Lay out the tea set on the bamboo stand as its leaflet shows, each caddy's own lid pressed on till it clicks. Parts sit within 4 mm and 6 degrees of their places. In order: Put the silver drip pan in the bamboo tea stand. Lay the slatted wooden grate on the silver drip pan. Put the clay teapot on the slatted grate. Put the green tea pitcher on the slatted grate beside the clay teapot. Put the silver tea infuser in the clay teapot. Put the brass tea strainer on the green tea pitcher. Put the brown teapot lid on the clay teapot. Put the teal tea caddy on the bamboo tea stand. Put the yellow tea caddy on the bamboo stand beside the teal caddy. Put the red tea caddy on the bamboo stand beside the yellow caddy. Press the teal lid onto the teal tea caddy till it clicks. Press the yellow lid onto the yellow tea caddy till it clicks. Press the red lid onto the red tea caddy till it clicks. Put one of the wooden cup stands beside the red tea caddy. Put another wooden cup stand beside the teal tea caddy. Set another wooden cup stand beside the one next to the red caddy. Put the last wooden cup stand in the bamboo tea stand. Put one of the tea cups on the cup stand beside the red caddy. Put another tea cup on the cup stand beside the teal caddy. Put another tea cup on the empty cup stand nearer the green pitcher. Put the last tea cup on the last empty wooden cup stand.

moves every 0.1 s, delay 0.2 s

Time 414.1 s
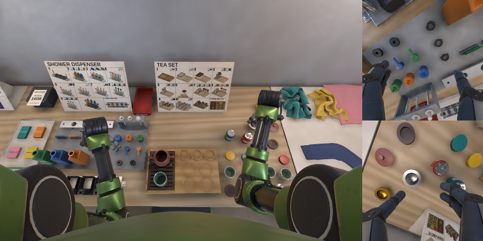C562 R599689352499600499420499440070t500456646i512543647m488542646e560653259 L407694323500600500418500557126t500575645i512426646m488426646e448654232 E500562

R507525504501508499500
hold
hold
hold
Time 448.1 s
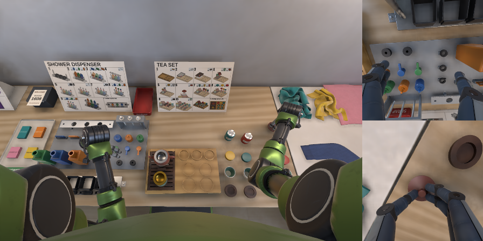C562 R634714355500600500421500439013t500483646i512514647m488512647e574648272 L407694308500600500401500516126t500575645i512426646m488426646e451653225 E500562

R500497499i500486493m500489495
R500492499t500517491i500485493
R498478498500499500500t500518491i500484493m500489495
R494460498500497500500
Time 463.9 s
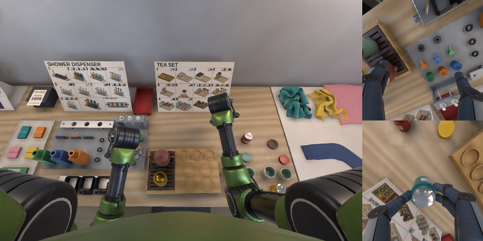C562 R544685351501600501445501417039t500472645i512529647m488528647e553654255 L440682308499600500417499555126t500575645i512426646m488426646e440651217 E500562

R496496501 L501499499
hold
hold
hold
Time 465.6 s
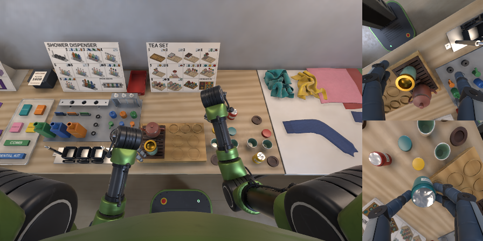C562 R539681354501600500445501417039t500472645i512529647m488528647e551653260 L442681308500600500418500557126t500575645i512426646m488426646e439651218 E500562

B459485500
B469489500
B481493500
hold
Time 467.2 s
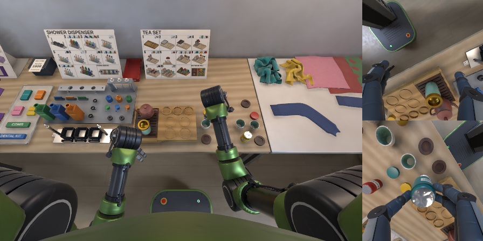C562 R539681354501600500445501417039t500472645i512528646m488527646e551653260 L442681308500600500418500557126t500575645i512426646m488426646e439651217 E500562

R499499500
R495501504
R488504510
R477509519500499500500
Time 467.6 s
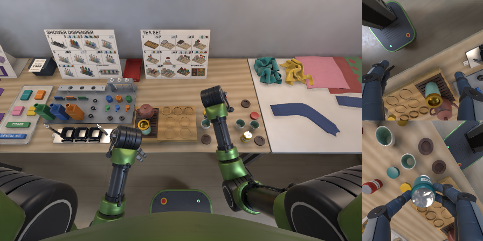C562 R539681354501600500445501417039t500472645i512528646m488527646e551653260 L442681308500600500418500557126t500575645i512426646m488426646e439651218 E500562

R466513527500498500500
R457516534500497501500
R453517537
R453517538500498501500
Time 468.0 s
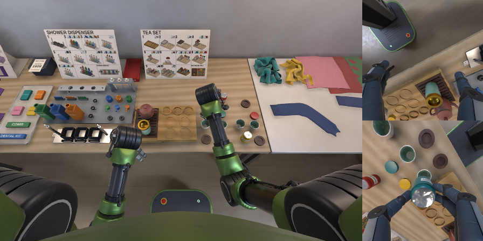C562 R534683358501600500445501417039t500472645i512528646m488527646e548652265 L442681308500600500418500557126t500575645i512426646m488426646e439651218 E500562

R455516537501498500500
R463513530501498500500
R473510522
R484505512
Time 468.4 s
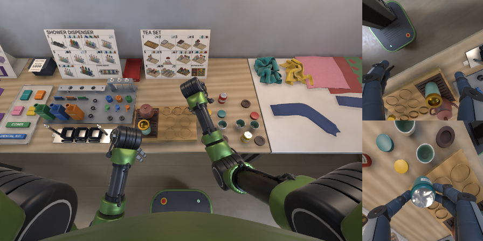C562 R518690371500600499447500415039t500472645i512528646m488527646e541647277 L442681308500600500418500557126t500575645i512426646m488426646e439651217 E500562

hold
hold
hold
hold
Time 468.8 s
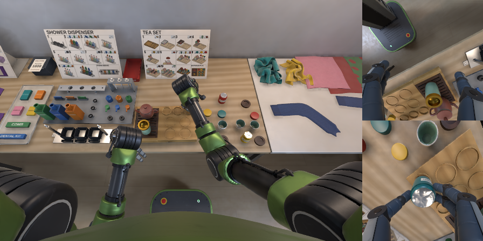C562 R511692377501600500448500414039t500472645i512528646m488527646e537644283 L442681308500600500418500557126t500575645i512426646m488426646e439651217 E500562

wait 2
R500503499
R500507499500501500500
R500514500500502500500
R500518500
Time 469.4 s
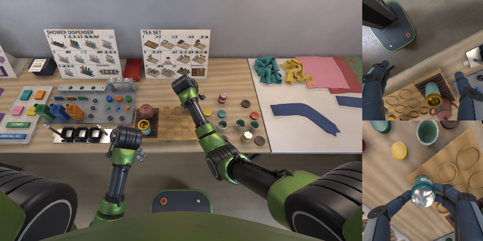C562 R511693377500600500448500414039t500472645i512528646m488527646e537644283 L442681308500600500418500557126t500575645i512426646m488426646e439651217 E500562

R500519500500502500500
R500516500
R500512500
R500508499
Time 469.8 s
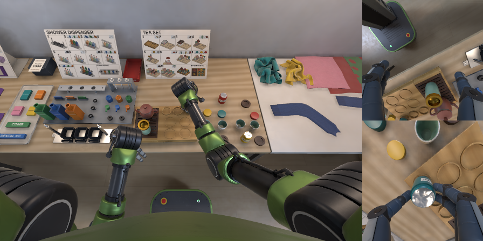C562 R511698377500600500447500415039t500472645i512528646m488527646e537644283 L442681308500600500418500557126t500575645i512426646m488426646e439651217 E500562

R500505499
R500502499
hold
hold
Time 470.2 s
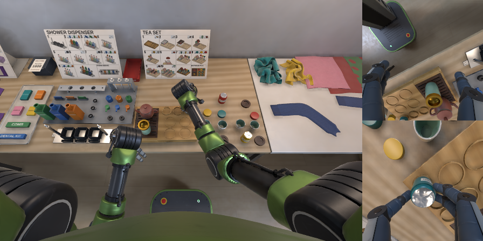C562 R511701377500600500446500416039t500472645i512528646m488527646e537644283 L442681308500600500418500557126t500575645i512426646m488426646e439651217 E500562

Rt500512498i500490498m500490498
Rt500501500i500500501m500500501
Rt500499500i500502500m500502500
Rt500498500i500503500m500503500
Rt500497499i500503499m500503499
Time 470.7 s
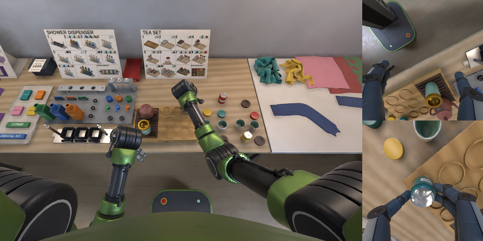C562 R511701377500600500446500416041t500470645i512529647m488528647e537644284 L442681308500600500418500557126t500575645i512426646m488426646e439651217 E500562

Rt500494500i500507500m500507500
Rt500494500i500506500
hold
Rm500503500
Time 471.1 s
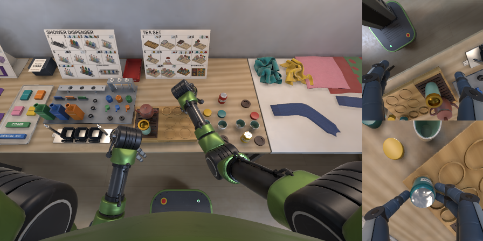C562 R511702377500600500446500416051t500465645i512534646m488533646e537644283 L442681308500600500418500557126t500575645i512426646m488426646e439651217 E500562

hold
R501496499
R501491499
R503480498
R508467495500502501500
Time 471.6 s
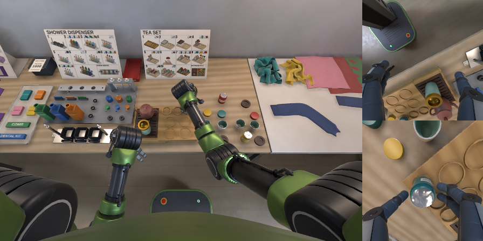C562 R511701377500600500446500416057t500462645i512536646m488536646e537644283 L442681308500600500418500557126t500575645i512426646m488426646e439651217 E500562

R520462489500504501500
R538468480500506500500
R553480471499507500500
R562491466499507500500
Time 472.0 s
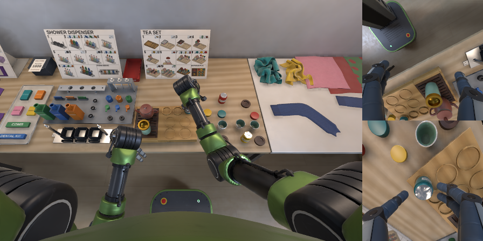C562 R514692376499600500444500417057t500462645i512536646m488536646e538644282 L442681308500600500418500557126t500575645i512426646m488426646e439651217 E500562

R565500464499507500500
R565505464500507500500
R565508464500507499500
R565509465500507499500
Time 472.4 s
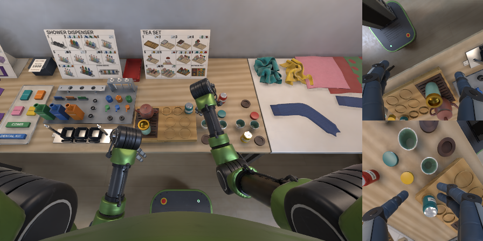C562 R533689366499600500438499422057t500462645i512536646m488536646e546650272 L442681308500600500418500557126t500575645i512426646m488426646e439651217 E500562

R565510465500506499500
R565510464500506500500
R565510464500506500500
R565510464500507500500
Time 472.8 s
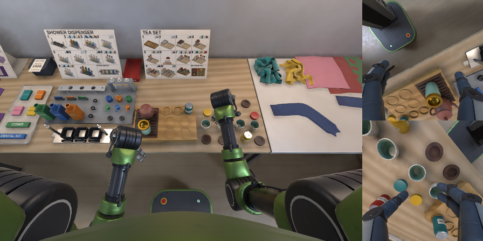C562 R554692355499600500432500426057t500462645i512536646m488536646e553653259 L442681308500600500418500557126t500575645i512426646m488426646e439651217 E500562

R565510465500507499500
R564510465500507499500
R557509468500506499500
R546507474
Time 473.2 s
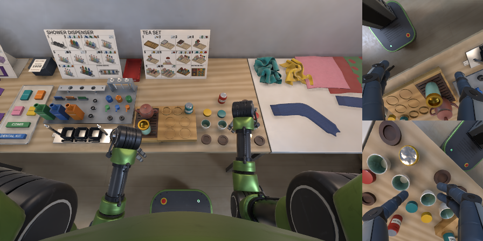C562 R575695344499600500427499432057t500462645i512536646m488536646e555655248 L442681308500600500418500557126t500575645i512426646m488426646e439651218 E500562

R531504482500503499500
R517502490
hold
hold
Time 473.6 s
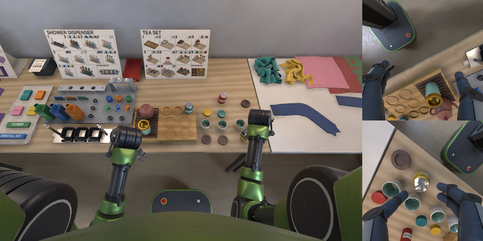C562 R589698336499600500424499435057t500462645i512536646m488536646e555655242 L442681308500600500418500557126t500575645i512426646m488426646e439651218 E500562

hold
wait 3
R499504499t500495500i500506500m500506500
R499509500
R499517500
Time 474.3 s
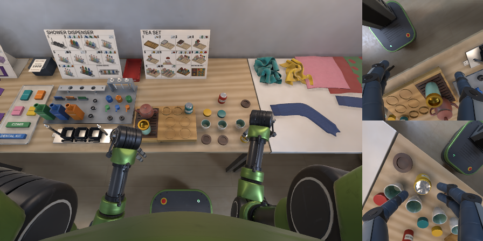C562 R590698336500600500424500435057t500462645i512536646m488537646e555655242 L442681308500600500418500557126t500575645i512426646m488426646e439651218 E500562

R499522500t500498500i500502500m500502500
R499525500
R499524499
R499520499500500500500
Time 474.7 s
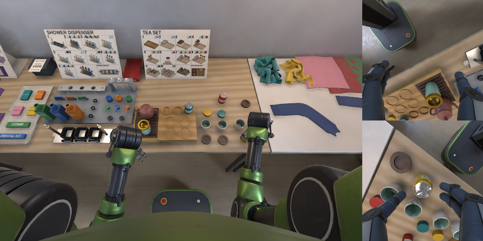C562 R590703336500600500424500435067t500458645i512542646m488542646e554655241 L442681308500600500418500557126t500575645i512426646m488426646e439651218 E500562

R500514499
R500508499
hold
hold
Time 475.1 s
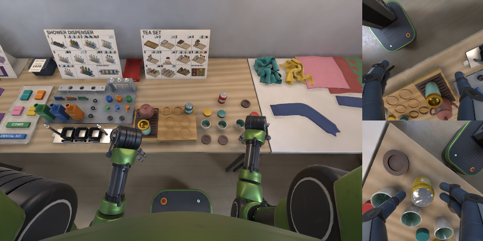C562 R590710336500600500424500435068t500457645i512542647m488542646e554655241 L442681308500600500418500557126t500575645i512426646m488426646e439651218 E500562

R500500499
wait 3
Rt500505500i500495500m500495500
hold
Rt500505500i500495500m500495500
Rt500505500i500495500m500495500
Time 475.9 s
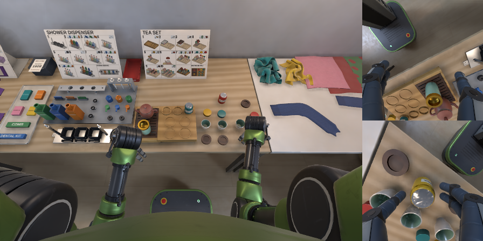C562 R590710336500600500424500435066t500458645i512541647m488541646e554655241 L442681308500600500418500557126t500575645i512426646m488426646e439651218 E500562

Rt500505500i500495500m500495500
Rt500505500i500495500m500495500
Rt500505500i500495500m500495500
Rt500505500i500495500m500495500
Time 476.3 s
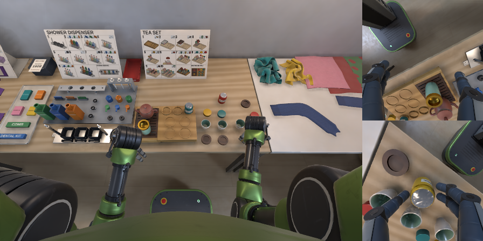C562 R590710336500600500424500435052t500465645i512534647m488534646e554655241 L442681308500600500418500557126t500575645i512426646m488426646e439651218 E500562

Rt500505500i500495500m500495500
Rt500505500i500495500m500495500
Rt500501500i500499500m500499500
Rt500509498i500493499m500493499
Rt500518494i500487496m500487496
Rt500524491i500481494m500481494
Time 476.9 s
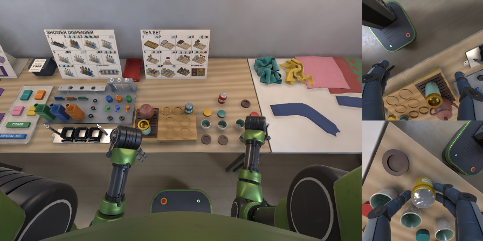C562 R590710336500600500424500435042t500470646i512529647m488530647e554655241 L442681308500600500418500557126t500575645i512426646m488426646e439651218 E500562

R500497499
R500492499t500523492i500481494m500480494
R499479499
R499463500500499500500i500480494
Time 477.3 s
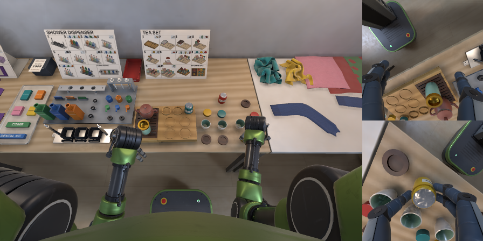C562 R590710336500600500424500435039t500473644i512528646m488529646e554655241 L442681308500600500418500557126t500575645i512426646m488426646e439651218 E500562

R497448501500497500500
R493438503500496500500
R485434505500495500500
R476436510500495500500
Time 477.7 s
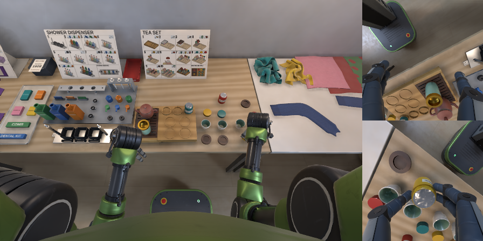C562 R590701336500600500424500435039t500473644i512528646m488529646e555655242 L442681308500600500418500557126t500575645i512426646m488426646e439651218 E500562

R464443514500494500500
R454454519499494500500
R445466522499494500500
R439477525500495500500
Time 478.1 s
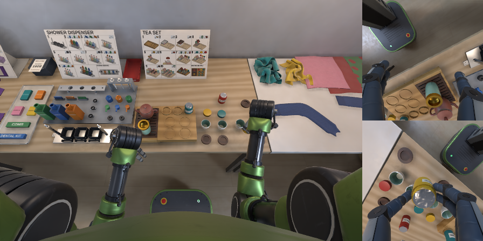C562 R583681339500600500428500431039t500473644i512528646m488529646e556655247 L442681308500600500418500557126t500575645i512426646m488426646e439651218 E500562

R436487526500495501500
R434494527500496501500
R434497527500496501500
R434498527500496500500
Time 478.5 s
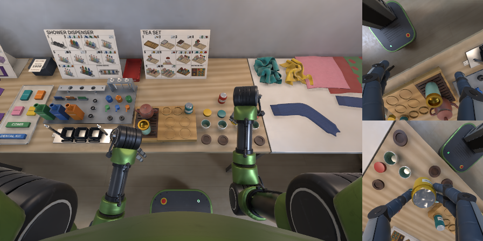C562 R565672347501600500432500426039t500473644i512528646m488529646e555654256 L442681308499600500418500557126t500575645i512426646m488426646e439651218 E500562

R434499527500495501500
R434499527500495501500
R434499527500495501500
R434499527501496500500
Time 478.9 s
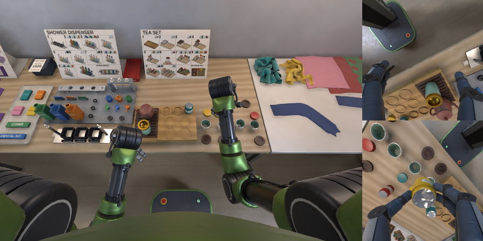C562 R544672356501600499436500423039t500473644i512528646m488529646e550652266 L442681308499600500418500557126t500575645i512426646m488426646e439651217 E500562

R434501527501496500500
R434504527501496501500
R436510526500495501500
R438518525500494501500
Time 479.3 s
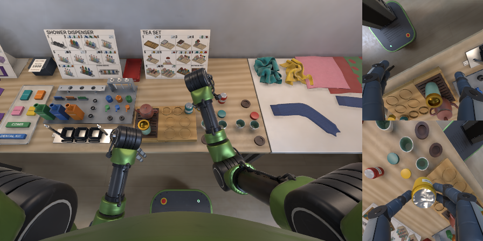C562 R525672364501600499439500420039t500473644i512528646m488529646e542648276 L442681308500600500418500557126t500575645i512426646m488426646e439651217 E500562

R445530522500494501500
R455543518501494501500
R469547512501495501500
R483543506
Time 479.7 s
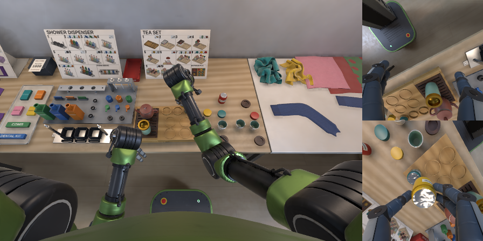C562 R503677373501600499445499417039t500473644i512528646m488529646e533642285 L442681308500600500418500557126t500575645i512426646m488426646e439651217 E500562

R493530503501498501500
R499517500
hold
R501502499
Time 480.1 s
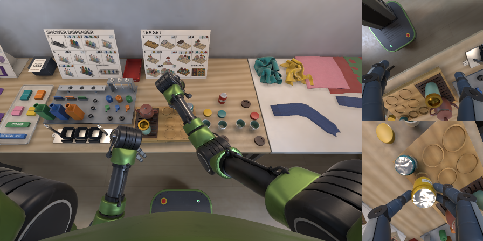C562 R494691376500600499448499414039t500473644i512528646m488529646e529639287 L442681308500600500418500557126t500575645i512426646m488426646e439651217 E500562

hold
hold
Rt500522493
hold
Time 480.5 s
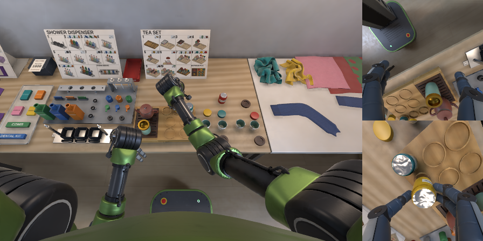C562 R494693377500600500449500414039t500473644i512528646m488529646e529640287 L442681308500600500418500557126t500575645i512426646m488426646e439651217 E500562

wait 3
R501499499
hold
hold
R502502499
R502507499
R502513499
R502517499500501500500
R502517499
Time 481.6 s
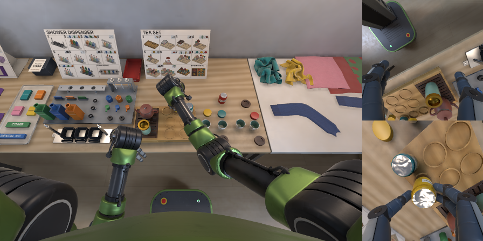C562 R495694377500600500449500414039t500473645i512528646m488529646e529640287 L442681308500600500418500557126t500575645i512426646m488426646e439651217 E500562

R501515499
R501511499
R500508499
hold
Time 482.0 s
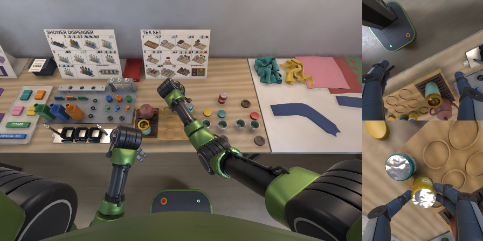C562 R495699377500600499448500415039t500473645i512528646m488529646e530640287 L442681308500600500418500557126t500575645i512426646m488426646e439651217 E500562

hold
R501500499
hold
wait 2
Rt500516495i500485496m500485496
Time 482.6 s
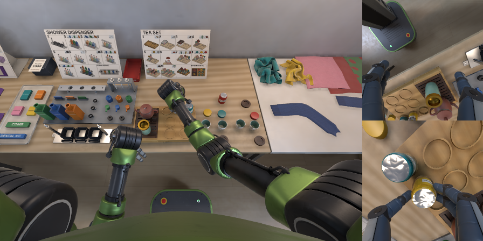C562 R495701377500600500448500415039t500473645i512528646m488529646e529640287 L442681308500600500418500557126t500575645i512426646m488426646e439651217 E500562

Rt500506499i500495499m500495499
Rt500499500i500501500m500501500
Rt500498500i500502500m500502500
Rt500497500i500503500m500503500
Rt500497500i500504500m500504500
Rt500493500i500506500m500506500
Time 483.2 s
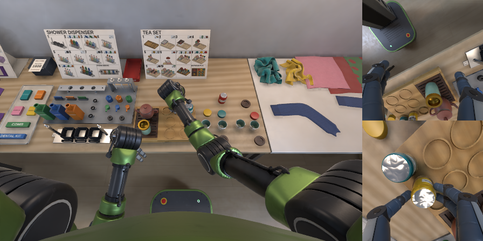C562 R495701377500600500448500415043t500470645i512530647m488530646e529640287 L442681308500600500418500557126t500575645i512426646m488426646e439651217 E500562

Rm500504500
hold
Rm500501500
R500498499
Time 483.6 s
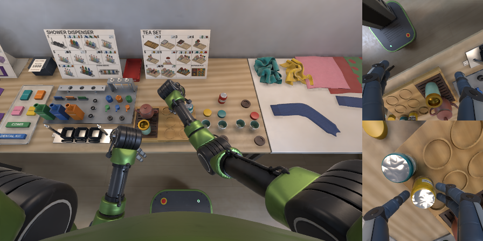C562 R495701377500600500448500415054t500464645i512535647m488535646e529640287 L442681308500600500418500557126t500575645i512426646m488426646e439651217 E500562

R501493499t500500501
R502486499
R507473501500499499500
R514462503500497499500
R531460510500496500500
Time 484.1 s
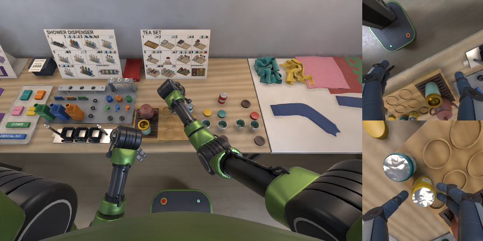C562 R495700377500600500448500415056t500463646i512536647m488536646e530640287 L442681308500600500418500557126t500575645i512426646m488426646e439651217 E500562

R548466516500495500500
R562477521500495500500
R569485524500495500500
R571492524500495500500
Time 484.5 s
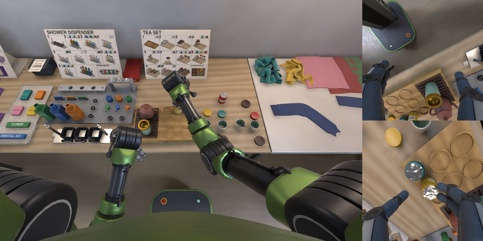C562 R503688379500600500451500413056t500463646i512536647m488536646e533641287 L442681308500600500418500557126t500575645i512426646m488426646e440651217 E500562

R572496524500495500500
R572498524500495500500
R572500524501495500500
R572502525501495500500
